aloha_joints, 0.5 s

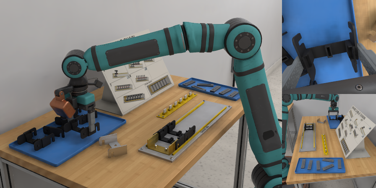R joints -50 13 90 0 77 -52, 530 549 909, 0 0 -100, -98 -21 0, 93. Camera -521 1189 1504, 70 -61 -37, -67 -75 -2
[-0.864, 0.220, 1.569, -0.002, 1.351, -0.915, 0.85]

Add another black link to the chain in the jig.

[-0.849, 0.062, 1.712, -0.002, 1.364, -0.275, 0.76]
